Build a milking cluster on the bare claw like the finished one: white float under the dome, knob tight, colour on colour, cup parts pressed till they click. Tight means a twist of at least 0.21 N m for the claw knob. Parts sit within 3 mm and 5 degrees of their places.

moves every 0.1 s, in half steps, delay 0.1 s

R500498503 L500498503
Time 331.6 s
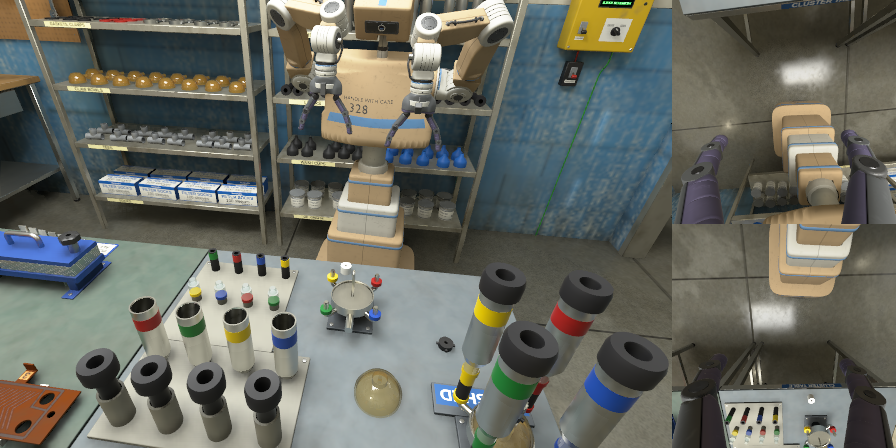C533 R494583516500600500599500483126t500426646i500574647e463508563 L560591506500600500401500517126t500575646i500426647e607512535

R500494503 L500494503
R500482503e498498488 L500482503e496492495
R501468504e496488483 L501468504e498480494
R501456504e497478481 L503456503e498468494
R500446503e504470486 L500446503e496460498
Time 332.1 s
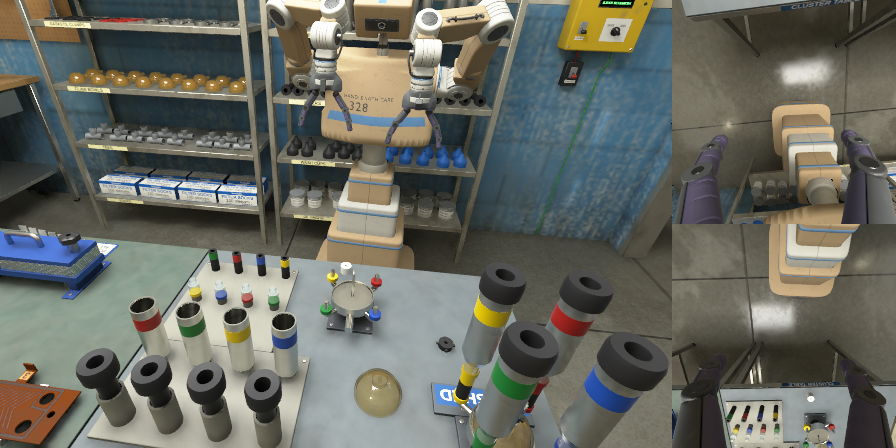C533 R494580516500600500599500483126t500426646i500574647e462507562 L560587506500600500401500517126t500575646i500426647e607510535

R501438502e507466489 L500438503e493456501
R500448503e506464492 L500446503e494460500
R500456503e506462495 L501454502e495462497
R500454503e506458498 L501454502e496460498
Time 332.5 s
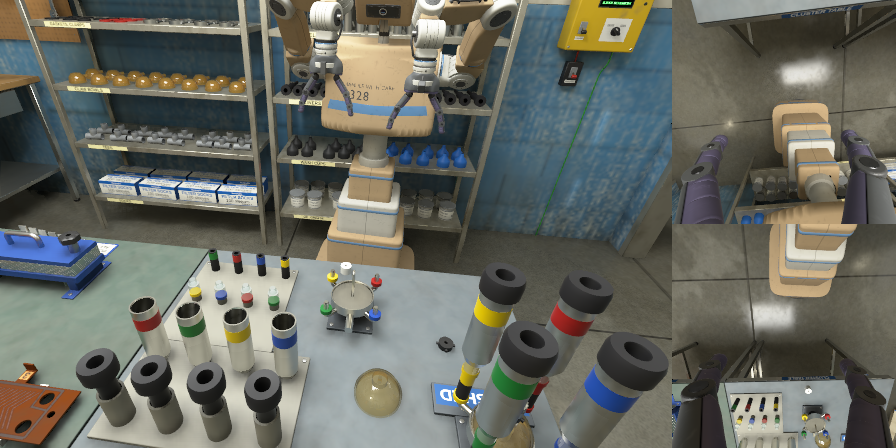C533 R494569516500600500599500483126t500426646i500574647e462499560 L560576506500600500401500517126t500575646i500426647e607501535

R500454503e506458498 L500454503e496460498
R501452504e506456500 L500452503e495460497
R500454503e506458498 L500454503e495462497
R500452503e506458498 L500454503e495462497
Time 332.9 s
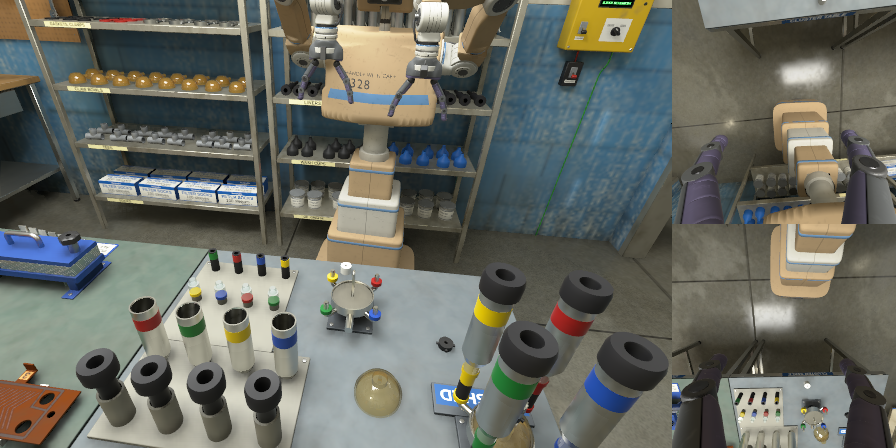C533 R494560516500600500599500483126t500426646i500574647e463490561 L560567506500600500401500517126t500575646i500426647e606492534

R501454502e506458498 L500454503e496464495
R501460502e503460497 L500458503e496466493
R500468503e498466494 L500466503e499470490
R500482503e498482494 L503482503e499486490
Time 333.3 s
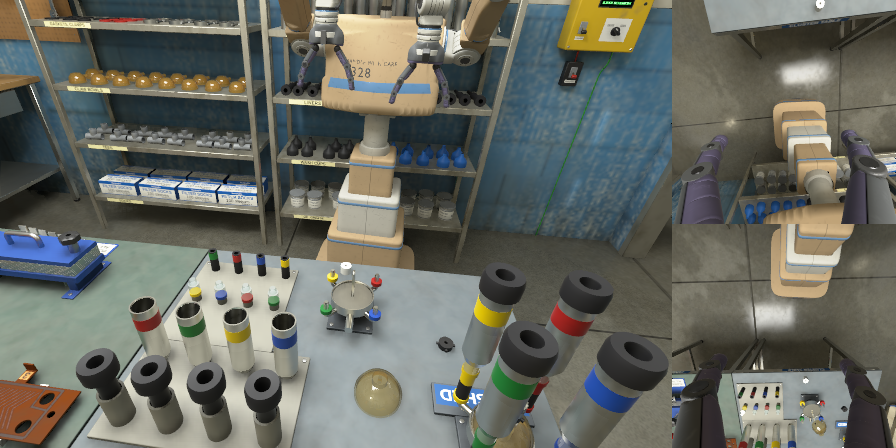C533 R495551516500600500599500483126t500426646i500574647e463481561 L559558506500600500401500517126t500575646i500426647e606484534

hold
L500498503
hold
R500496506
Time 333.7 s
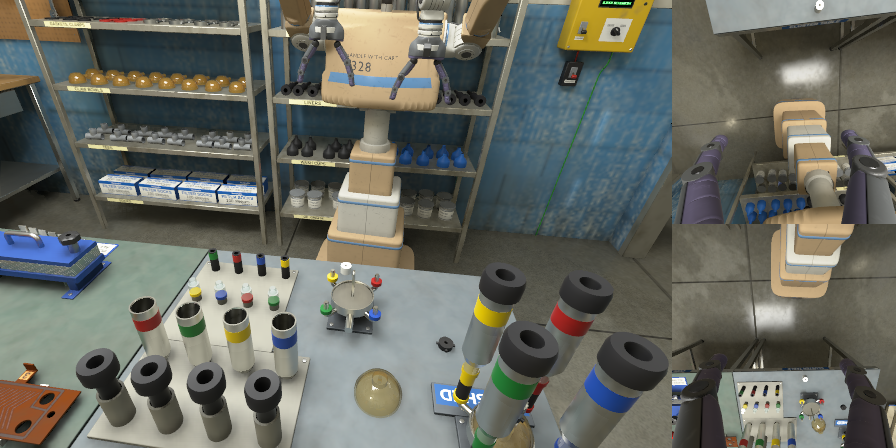C533 R494549516500600500599500483126t500426646i500574647e463479560 L560556506500600500401500517126t500575646i500426647e607482533

hold
B501500500
B504499501
B508499502
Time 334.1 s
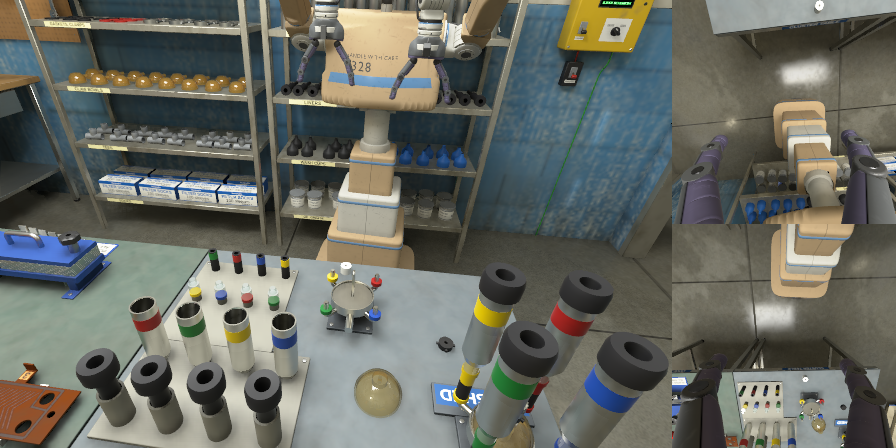C533 R494549516500600500599500483126t500426646i500574647e463479560 L560556506500600500401500517126t500575646i500426647e606482533

B511498503
B515498504
B519497506
B523496507
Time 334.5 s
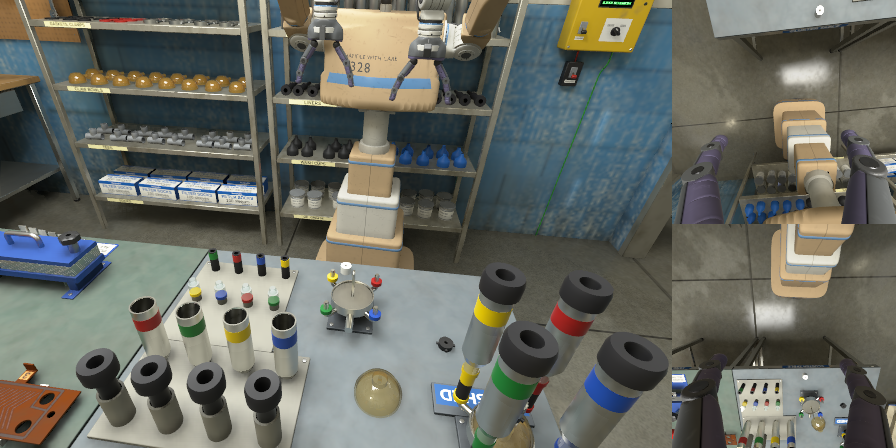C533 R494549511500600500599500484126t500426646i500574647e462479555 L559556501500600500401500516126t500575646i500426647e605482529

B527495508
B530495508
B533495509
B536495510
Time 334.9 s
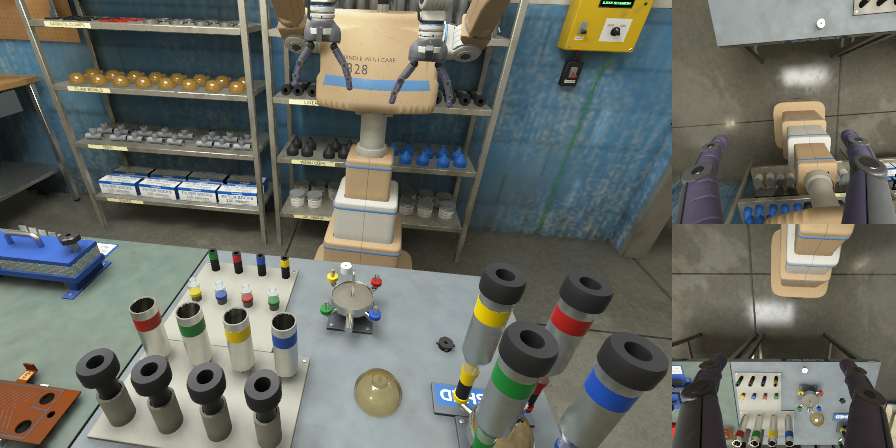C533 R492549500500600500599500486126t500426646i500574647e459479544 L558556492500600500401500514126t500575646i500426647e604482520

B539494511
B540494511
B543493512
B545493512
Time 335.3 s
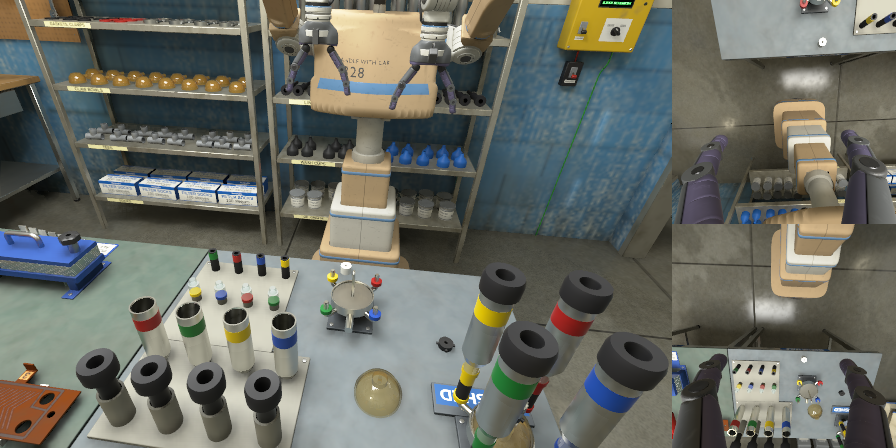C533 R491549484500600500599500489126t500426646i500574647e456479526 L556556477500600500401500511126t500575646i500426647e601482507

B546493513
B546493513
B547493513
B548493513
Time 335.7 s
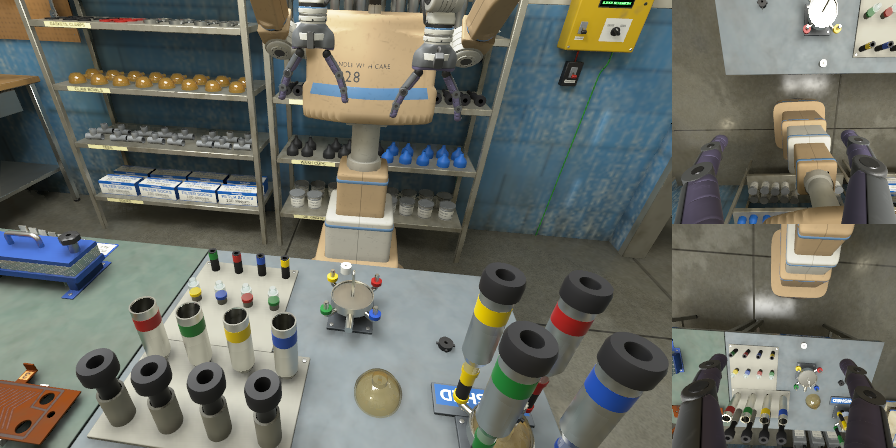C533 R489549464500600500600500493126t500426646i500574647e453479505 L555556460500600500400500507126t500575646i500426647e599482491

B549493514
B548492514
B547492513
B548493513
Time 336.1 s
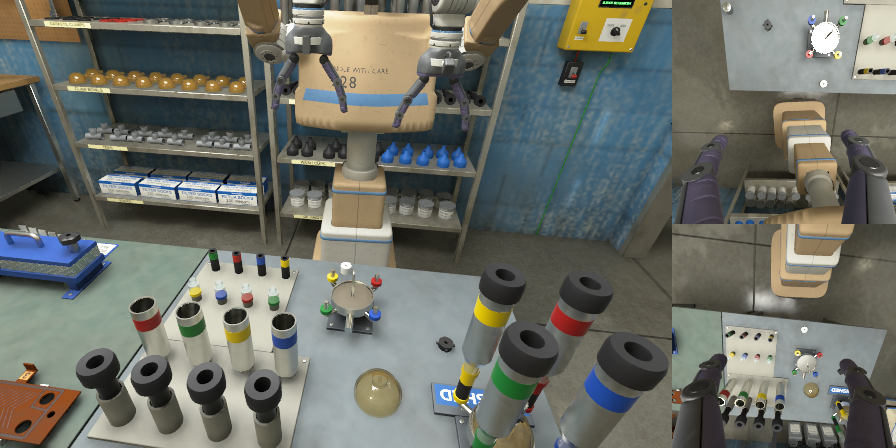C533 R489549443500600500600500496126t500426646i500574647e451479483 L555556441500600500400500503126t500575646i500426647e597482475

B547493513
B544493513
B542493512
B540494511
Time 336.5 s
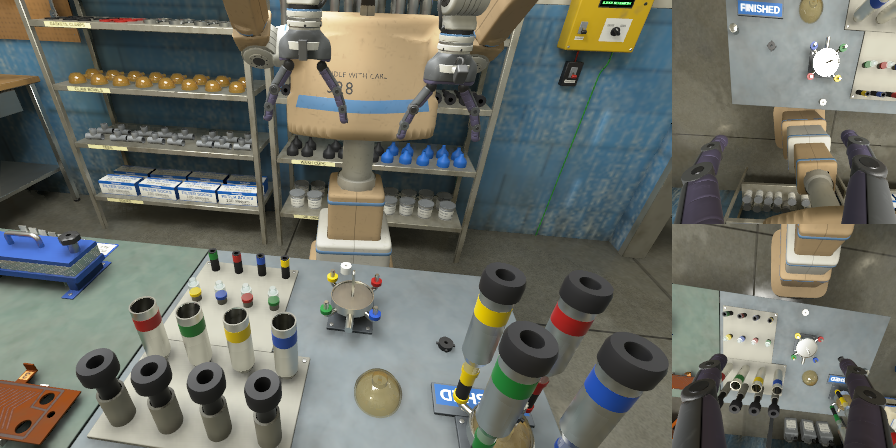C533 R489549423500600500600500500126t500426646i500574647e450479461 L555556424500600500400500500126t500575646i500426647e596482459

B538494511
B535495510
B533495509
B529496508
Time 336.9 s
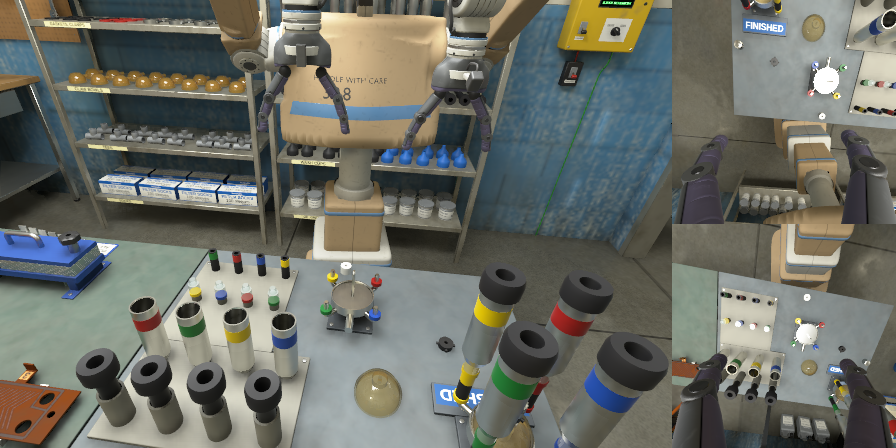C533 R489549406500600500600500503126t500426646i500574647e449479444 L555556409500600500400500497126t500575646i500426647e596482446

L501498504 B525496507
B522496506
B518497505
B515498504
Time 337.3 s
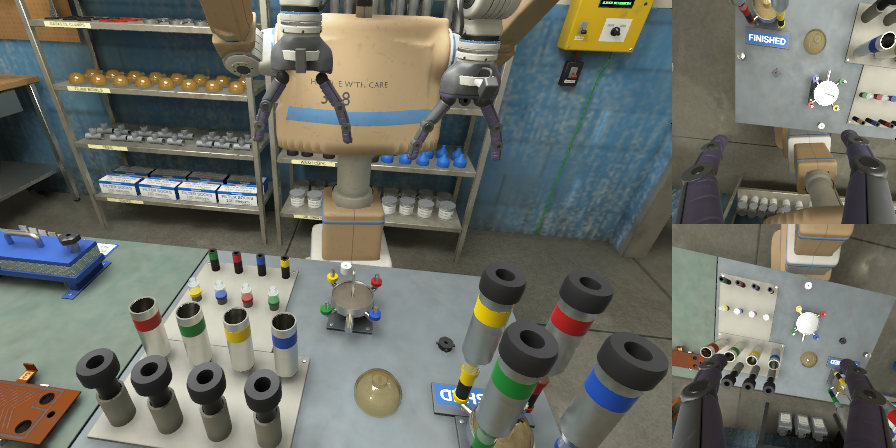C533 R490549395500600500600500505126t500426646i500574647e449478431 L556556399500600500400500495126t500575646i500426647e596482436

B511498503
B507499502
hold
hold
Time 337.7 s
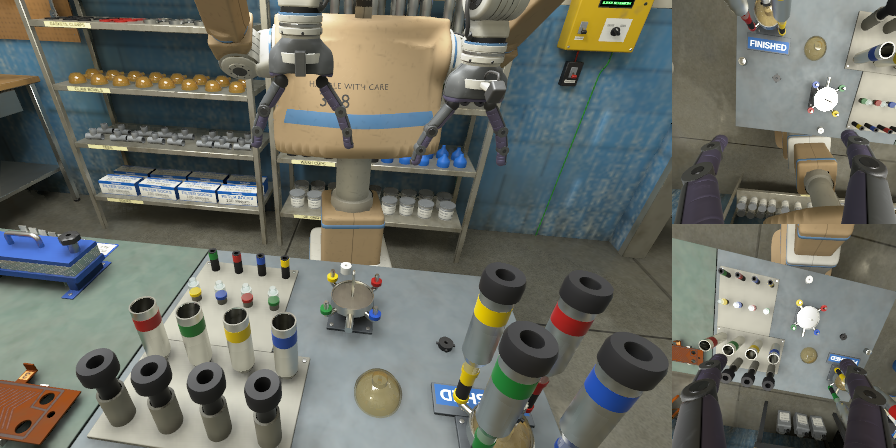C533 R490549390500600500600500506126t500426646i500574647e449479426 L556556395500600500400500494126t500575646i500426647e596482432

hold
hold
hold
R507516518499492498500t500505500i500494500e487502498
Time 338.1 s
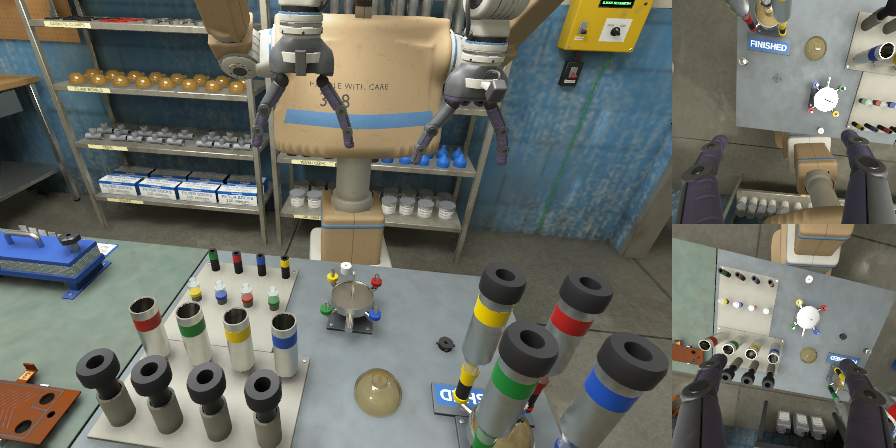C533 R491549390500600500600500506126t500426646i500574647e449479426 L557556395500600500400500494126t500575646i500426647e596482432

R515538540497482497500t500512500i500488500
R523560559495470494500t500512500i500489500
R528572568494460492500t500510499i500490499
R531580571494452490500t500507500i500489500
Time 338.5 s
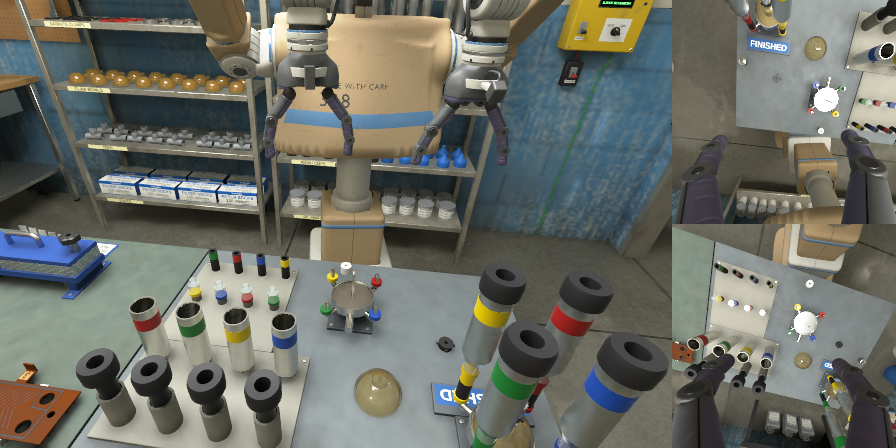C533 R493556396502600498598499518110t500436646i500563647e444481424 L557556395500600500400500494126t500575646i500426647e596482432

R532584569494448490500t500505500i500489500
R530584566492446488500t500505500i500488500
R527580563492446488500t500506500i500489500
R525580557492446488500t500507500i500489500
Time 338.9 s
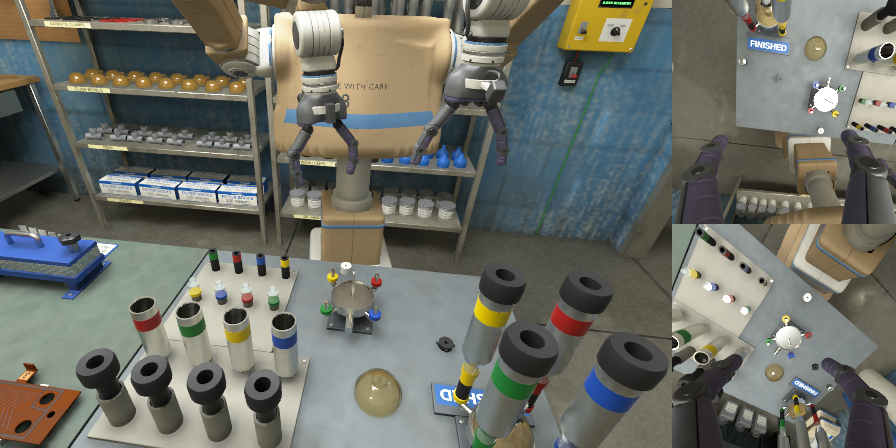C533 R500573410509599495586495551089t500444646i500550647e441489417 L556556395500600500400500494126t500575646i500426647e596482432

R524582556492444488500t500508500i500488500e516550473
R521582550492444488500t500508500i500495500e519552476
R520584549491444489500t500508500i500495500e522564473
R517586545492446491500t500508500i500496500e521576472
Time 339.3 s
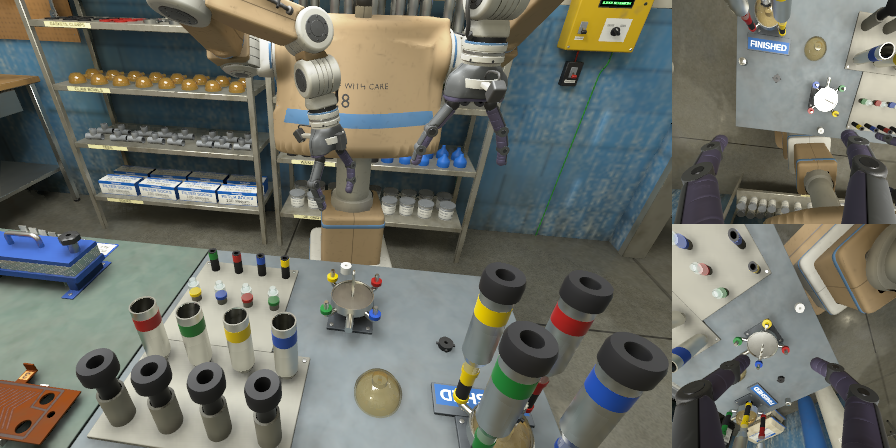C533 R505591421520598495559492581068t500454646i500538647e445499412 L556556395500600500400500494126t500575646i500426647e596482432

R516590544492446491500t500508500e516588473
R516596541492446488500t500504500i500491499e514594480
R515602537491446489500t500517497i500474493
R512606529491450489500t500505499i500494499
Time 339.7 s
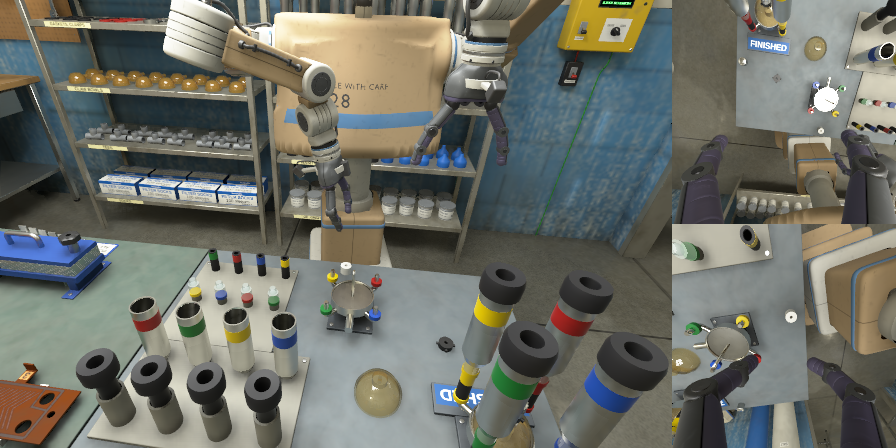C533 R510610429527596499523494597054t500463646i500533647e450516407 L557556395500600500400500494126t500575646i500426647e596482432

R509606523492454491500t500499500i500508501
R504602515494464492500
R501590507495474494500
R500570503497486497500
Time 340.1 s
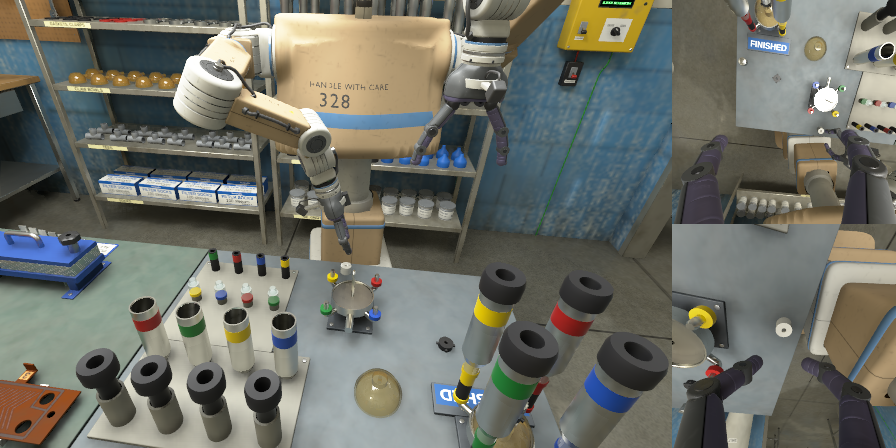C533 R512631434533594504491499600047t500466646i500530646e449537406 L556556395500600500400500494126t500575646i500426647e596482432

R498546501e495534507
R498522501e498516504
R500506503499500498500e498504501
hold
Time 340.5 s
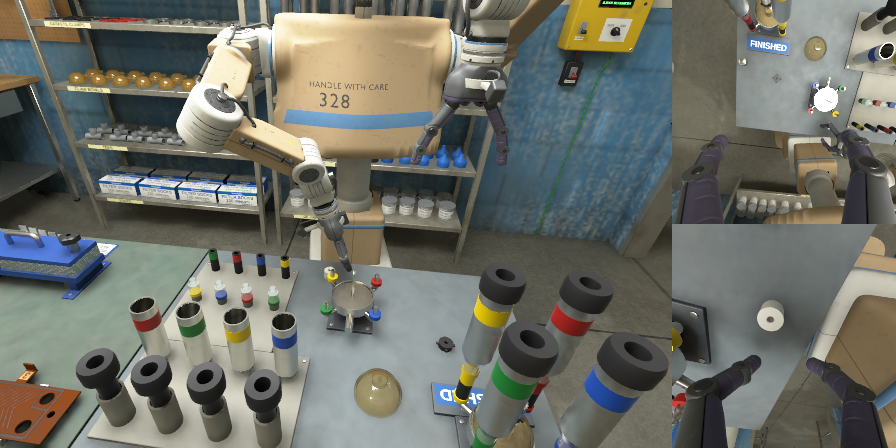C533 R512643434533594505485500599052t500465646i500534646e448546408 L556556395500600500400500494126t500575646i500426647e596482432

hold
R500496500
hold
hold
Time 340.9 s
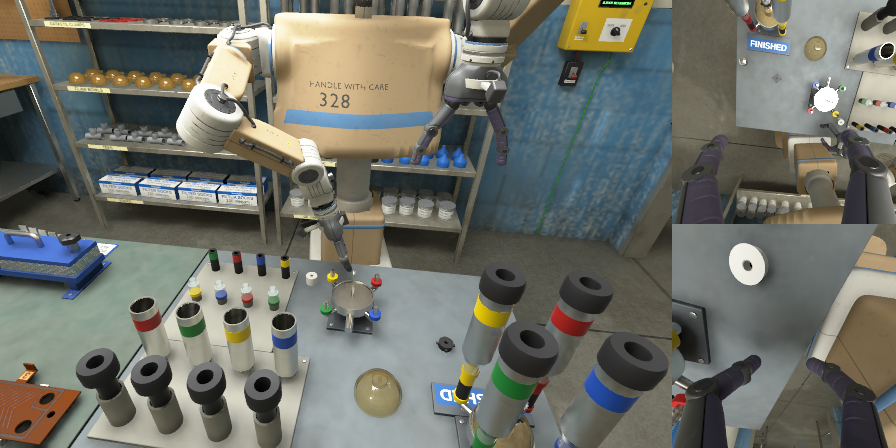C533 R512643435534594505485500599052t500465646i500534646e448546408 L556556395500600500400500494126t500575646i500426647e596482432

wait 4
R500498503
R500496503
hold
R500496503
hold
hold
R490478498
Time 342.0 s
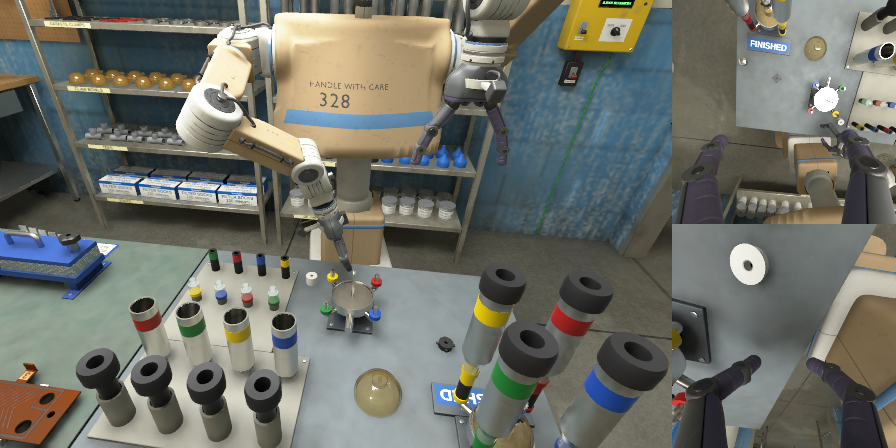C533 R512642435534594505485500599052t500465646i500534646e448546408 L556556395500600500400500494126t500575646i500426647e596482432

R475458489
R451452476
R428460464
R416476456
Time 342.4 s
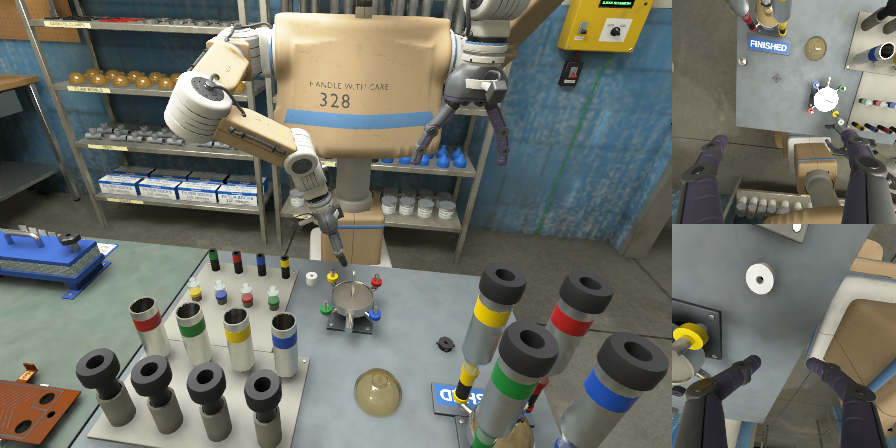C533 R507636432534594505485500599052t500465646i500534646e442540407 L557556395500600500400500494126t500575646i500426647e596482432

R417494458
R441520471e432516521
R467538486e462534517
R486542496e491538511
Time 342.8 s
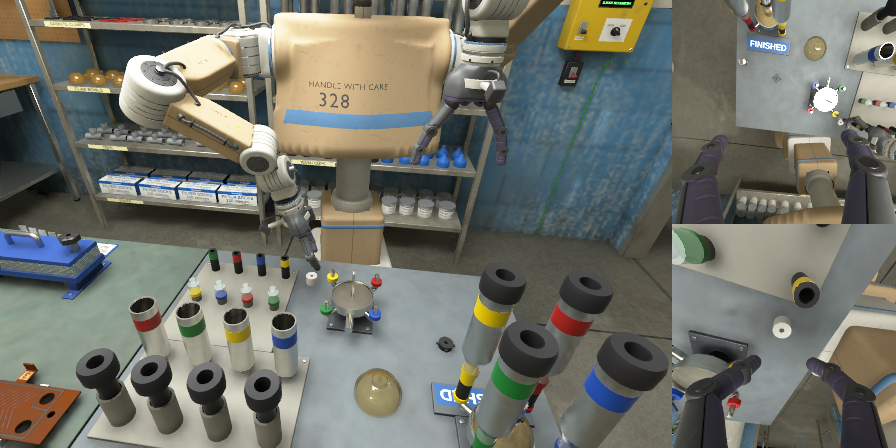C533 R492635424534594505485500599052t500465646i500534646e424537410 L556556395500600500400500494126t500575646i500426647e596482432

R497534500e501526504
R501520502e504516502
R503506503e503508500
Re500502500
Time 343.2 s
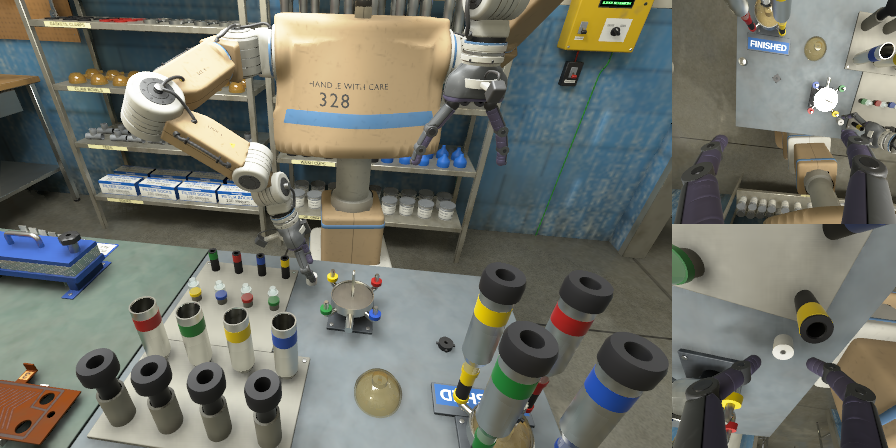C533 R490643423534594505485500599052t500465646i500534646e422543411 L556556395500600500400500494126t500575646i500426647e596482432

hold
hold
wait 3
R500508500t500505500i500495500
R500518500
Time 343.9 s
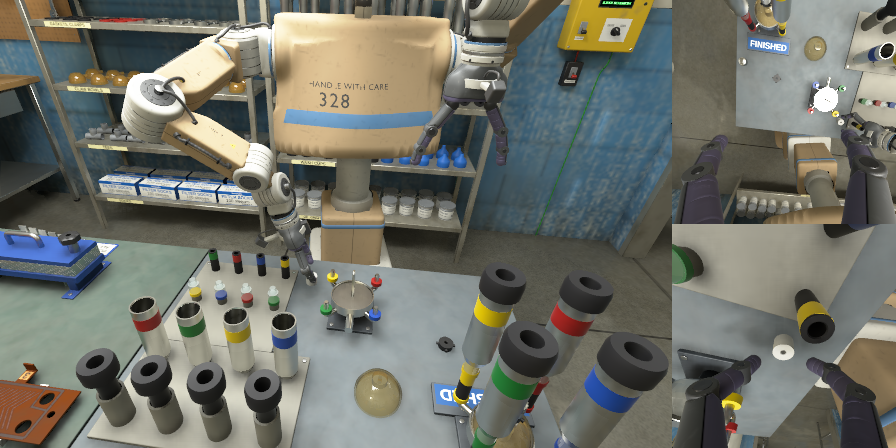C533 R490643423534594505485500599052t500465646i500534646e422544411 L556556395500600500400500494126t500575646i500426647e596482432

R500524500
R500522500t500505500i500495500e501526507
R500516503i500495500e496524508
R500510503t500504500e496520508
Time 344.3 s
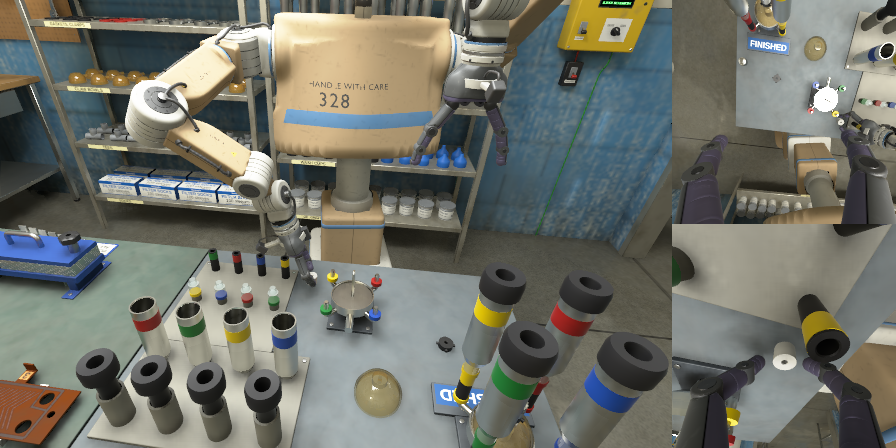C533 R490647423534594505484500599041t500471646i500529646e423547412 L556556395500600500400500494126t500575646i500426647e596482432

Rt500504500i500496500e498510504
Rt500504500i500496500
Rt500504500i500496500
Rt500504500i500496500
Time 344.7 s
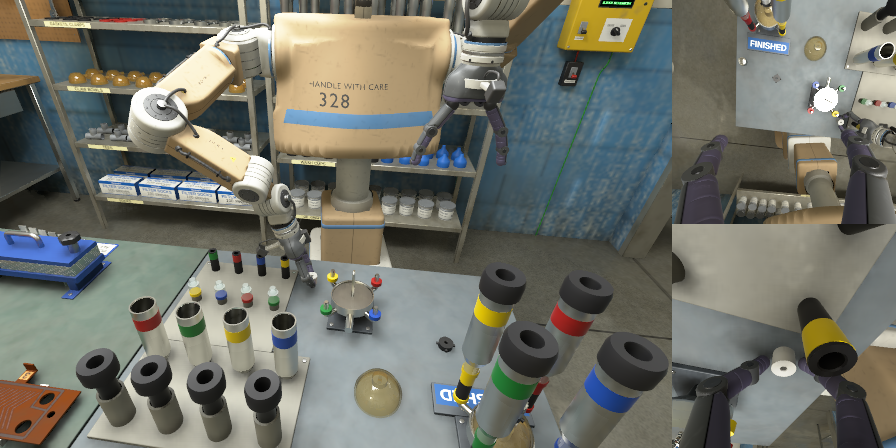C533 R490649423534594505485500599031t500476646i500523646e422550413 L556556395500600500400500494126t500575646i500426647e596482432

Rt500504500i500496500
Rt500504500i500496500
R501494502t500502499i500497499
R503472500t500508497i500488496
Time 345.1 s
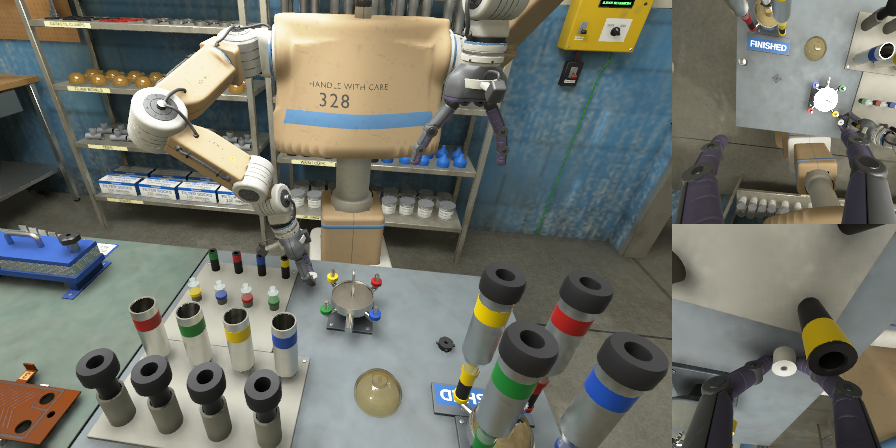C533 R490649423534594505485500599024t500480646i500520647e422550413 L556556395500600500400500494126t500575646i500426647e596482432

R505444496t500513494i500479491
R514416486t500515494i500477490
R526402475501500502500t500515494i500477490
R540398464
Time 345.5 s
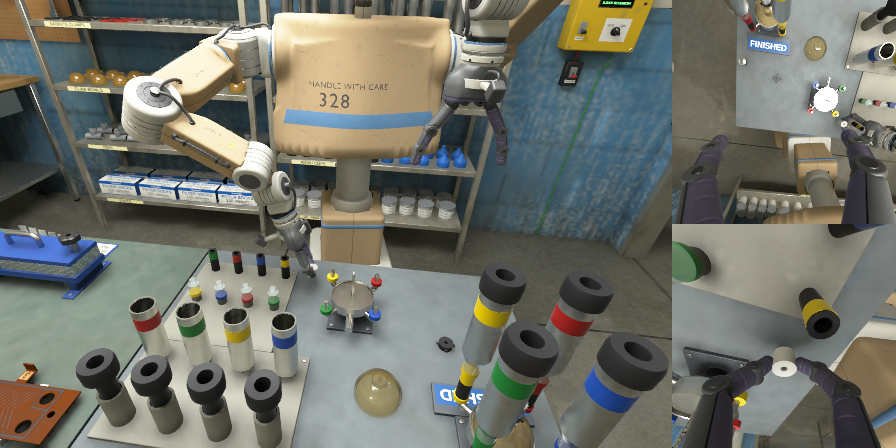C533 R491639421534594505485500599020t500482645i500519646e421543412 L556556395500600500400500494126t500575646i500426647e596482432

R547402453i500478491
R554410446
R559416440
R564428436e559446489
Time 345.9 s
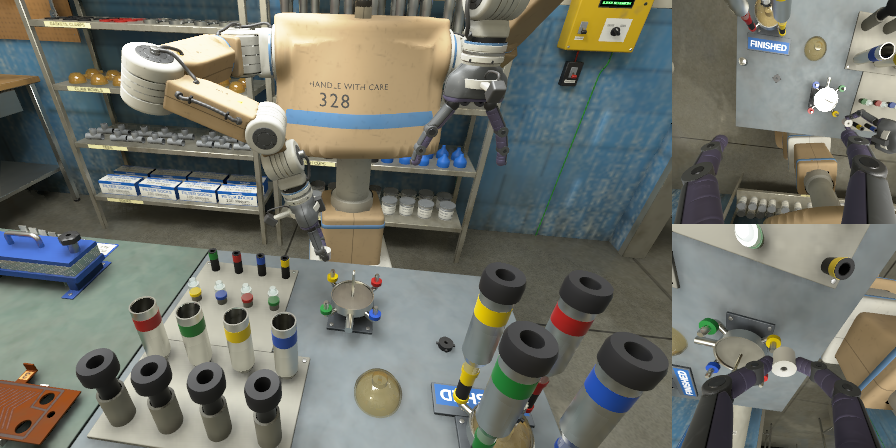C533 R500619412534594505485500599020t500481645i500518646e428529408 L556556395500600500400500494126t500575646i500426647e596482432

R564438433
R554468444
R539500459
R522524479
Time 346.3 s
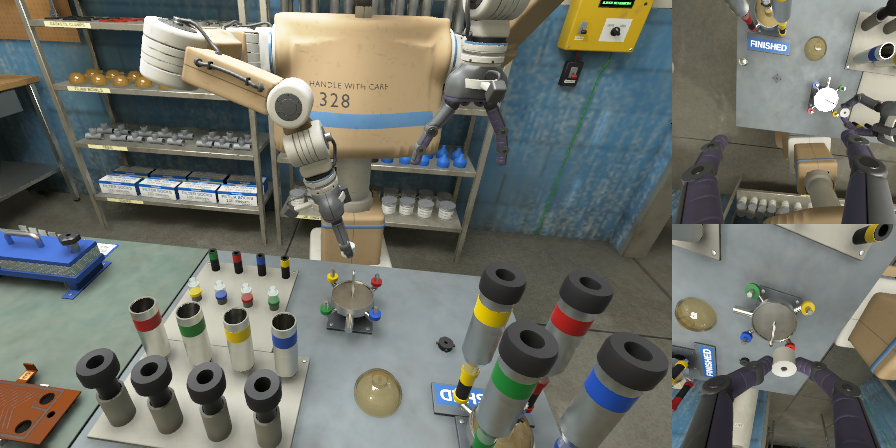C533 R512608399533594506485499599020t500481645i500518646e439521406 L557556395500600500400500494126t500575646i500426647e596482432

R506530495
R497520503
R497508503
hold
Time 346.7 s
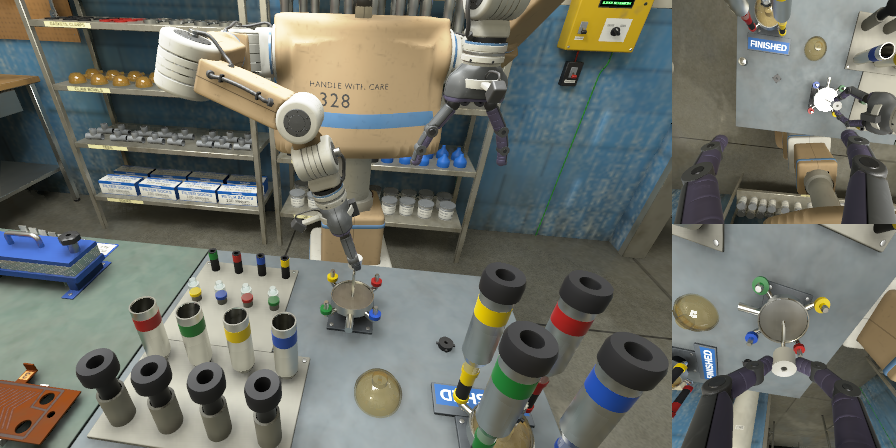C533 R515613396533594506485499599020t500481645i500518646e443524406 L556556395500600500400500494126t500575646i500426647e596482432

hold
hold
R500496503
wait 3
R500502500
R500508500
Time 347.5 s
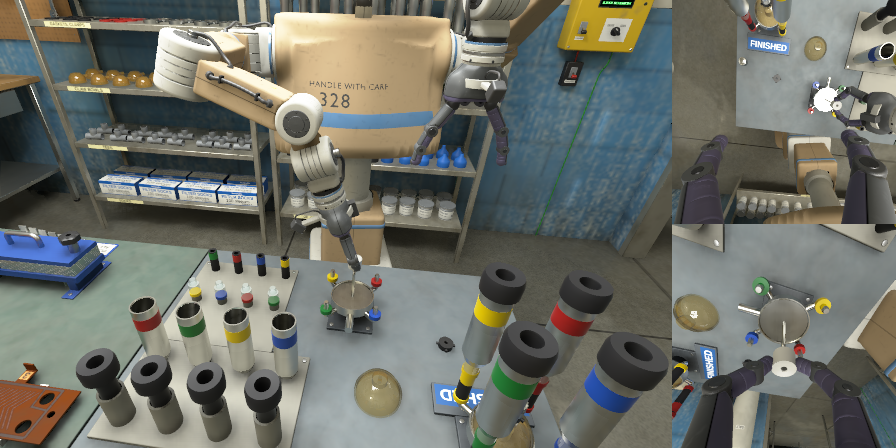C533 R515613396534594506485500599020t500481645i500518646e443524406 L556556395500600500400500494126t500575646i500426647e596482432

R500512500
R500516503
R500524503
R500534503
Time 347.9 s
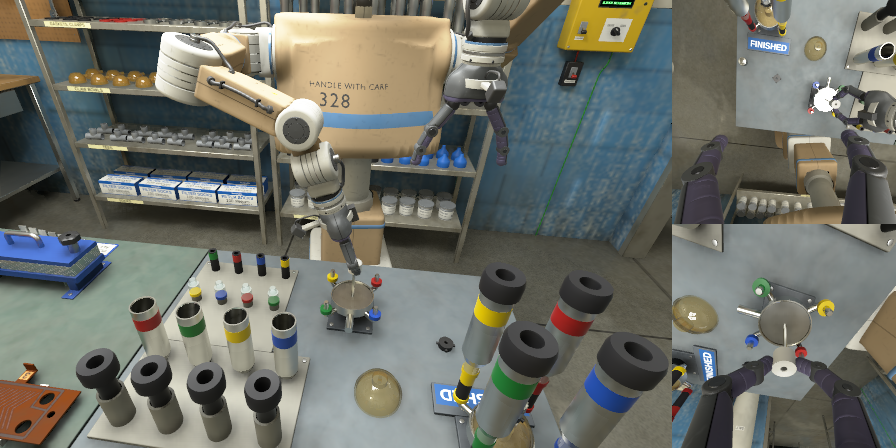C533 R515616395534594506485499599020t500481645i500518646e444526406 L556556395500600500400500494126t500575646i500426647e596482432

R500548503499500498500
R500556503
R500556503
R500548503
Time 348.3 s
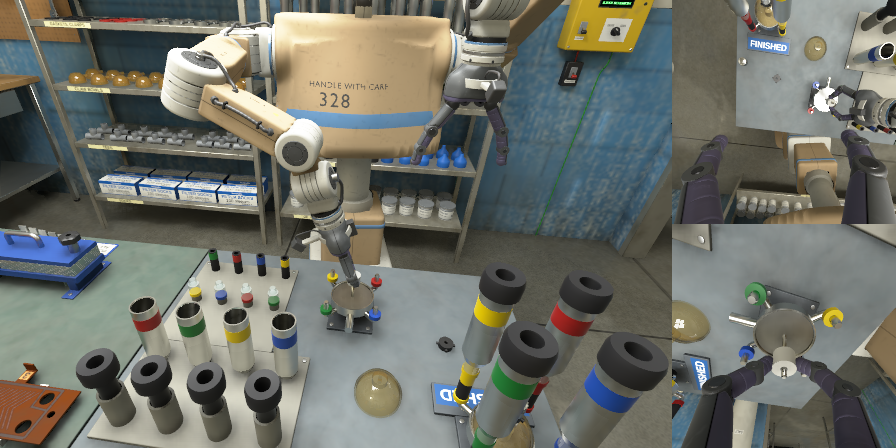C533 R515625396534594506485500599020t500482645i500518646e445533406 L556556395500600500400500494126t500575646i500426647e596482432

R500532503
R500520503
R500508503
hold
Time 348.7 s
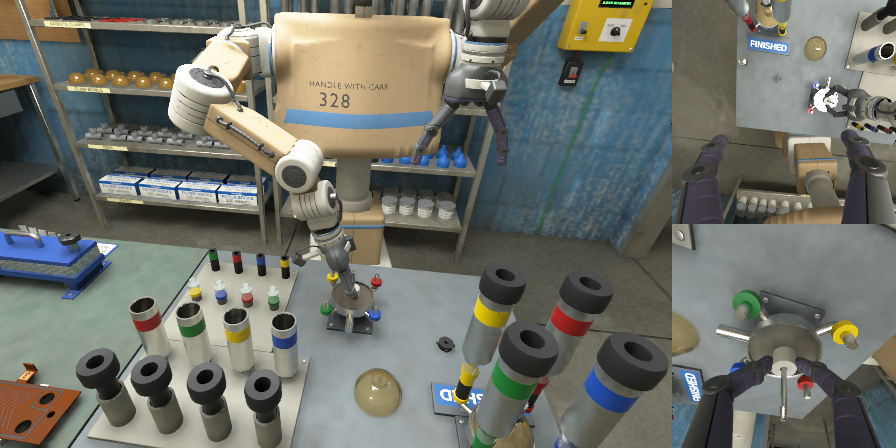C533 R515633396534594505485500599020t500482645i500518646e446538406 L556556395500600500400500494126t500575646i500426647e596482432

hold
Rt500512496i500483494
Rt500504499i500494498
Rt500499500i500501500
Rt500497500i500503500
Rt500495500i500505500
Rt500485500i500514500
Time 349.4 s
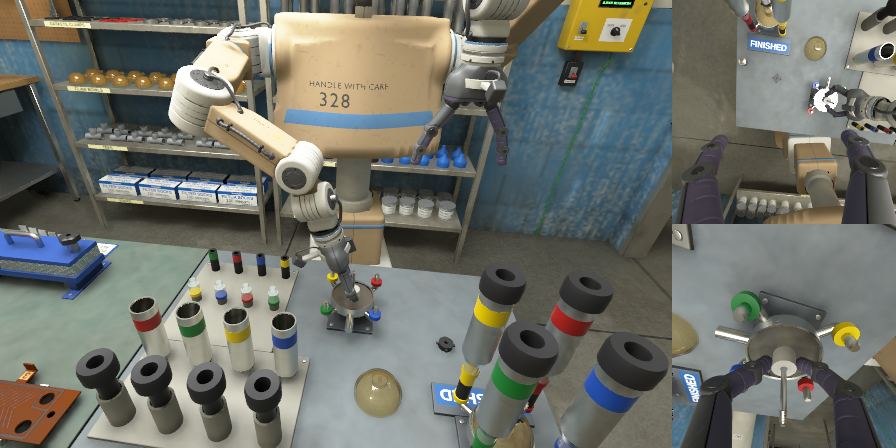C533 R515634396534594505485500599026t500479645i500521646e446539406 L556556395500600500400500494126t500575646i500426647e596482432

Rt500487500
Rt500492500
hold
hold
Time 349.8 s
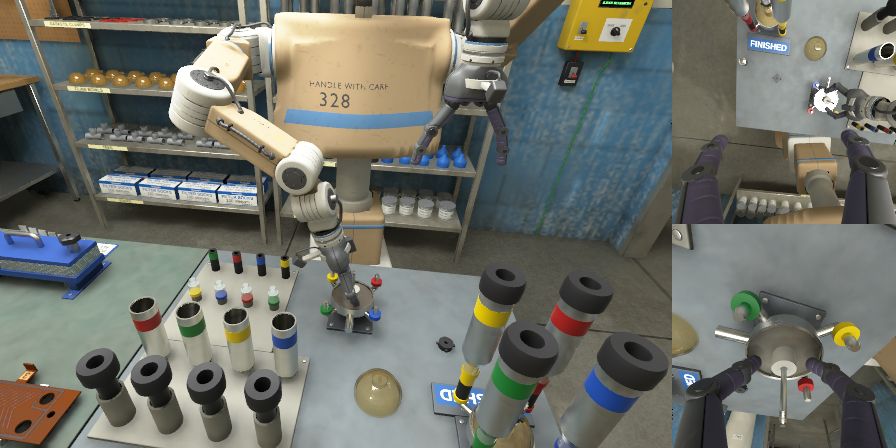C533 R515634396534594505485500599051t500466646i500534646e446539406 L556556395500600500400500494126t500575646i500426647e596482432

R498494501
R498472501
R500446500500504500500
R502418493499512496500e479450497
R504404481498522488500e469444497
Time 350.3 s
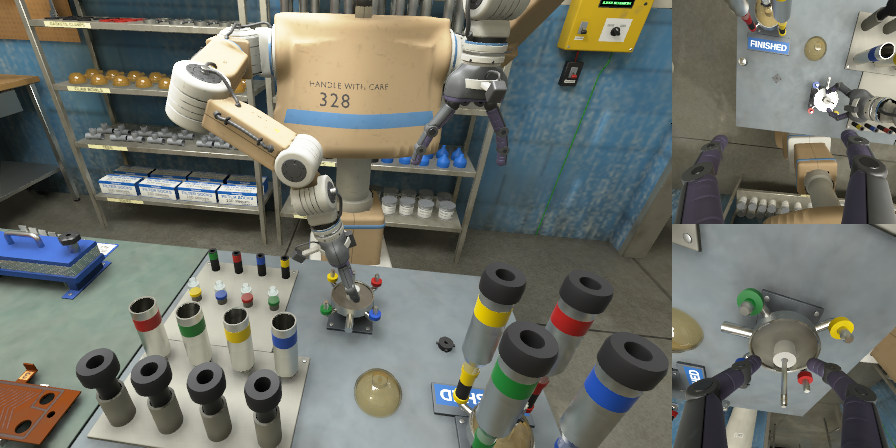C533 R515629395534594505486500599052t500466646i500534646e445536406 L556556395500600500400500494126t500575646i500426647e596482432

R509408458497530487500e470458502
R514424439497534484500e479474500
R518450422497536484500e493494501
R520474415497534484500
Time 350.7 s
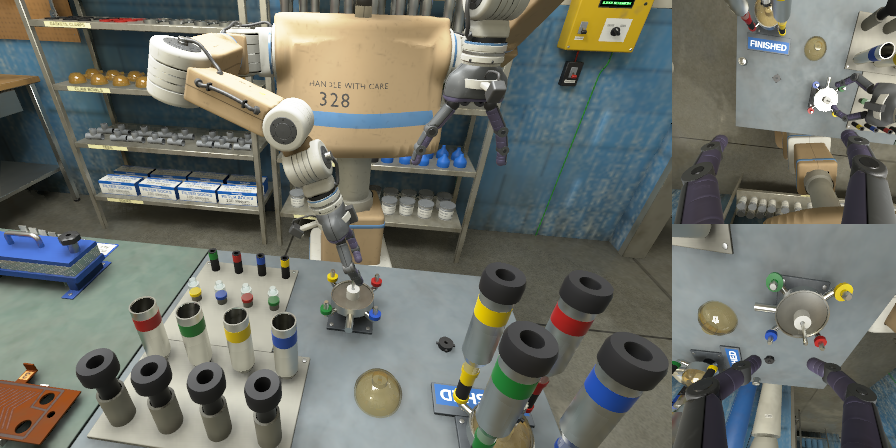C533 R517611387542591495505503600052t500466646i500534646e439527406 L556556395500600500400500494126t500575646i500426647e596482432

R520498415496534485500
R520512415494536484500
R518526419494536484500
R518540419494536484500
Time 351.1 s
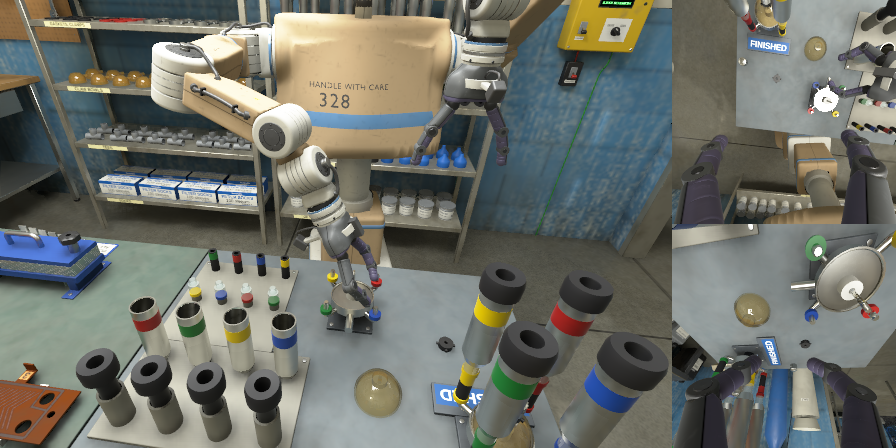C533 R521609369549585482530503595052t500466646i500534646e441530406 L556556395500600500400500494126t500575646i500426647e596482432

R518558422494536484500
R516570432494532487500
R512578453494526490500
R508580475495518491500
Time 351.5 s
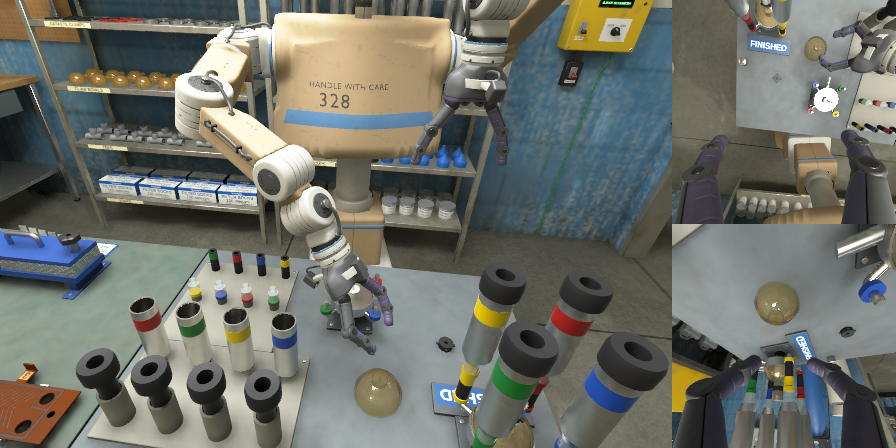C533 R525621352552579468552500585052t500466646i500534646e448543407 L556556395500600500400500494126t500575646i500426647e596482432

R502566493496510495500
R500548500
R500522503
R498508504
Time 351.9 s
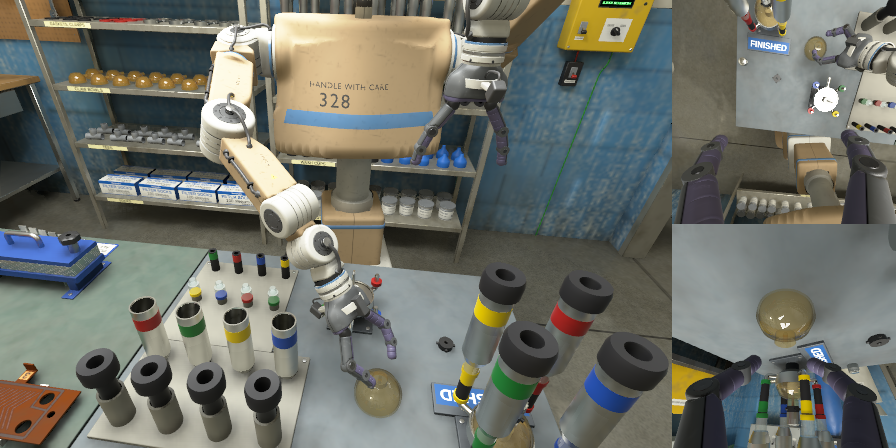C533 R526634348552577462559500581052t500466646i500534646e454553410 L556556395500600500400500494126t500575646i500426647e596482432

R500498506
hold
hold
hold
